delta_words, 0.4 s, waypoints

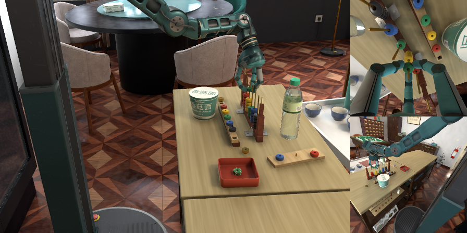R 263 569 1324, 0 100 0, -53 0 85, 21, tips 0 -19 152, 17 10 152, -16 9 152. Base. Camera 1492, -2 46 89, 100 4 0

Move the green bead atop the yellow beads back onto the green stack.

R up 51 near 1 tipaway 0 close 15t500505498i494496497m506496497 B500500500
